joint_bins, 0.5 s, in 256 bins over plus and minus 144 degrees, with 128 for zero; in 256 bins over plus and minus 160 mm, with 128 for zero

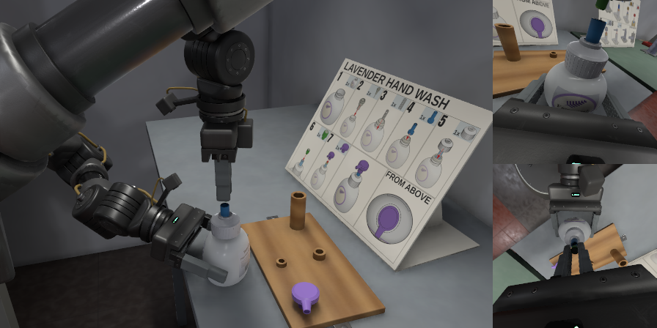R joints 123 18 -113 121 -64 21 47, 435 -129 162, 0 0 -100, 58 81 0, 13. L joints 41 14 -94 116 32 -47 -150, 439 -135 37, 62 -74 -26, -77 -64 0, 95. Torso joints 703. Base. Camera 145 -658 500, 48 76 -44, 85 -53 -1

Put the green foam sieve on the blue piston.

126 132 128 123 130 134 122 20 128 128 128 128 128 128 128 190 128 128 128 128
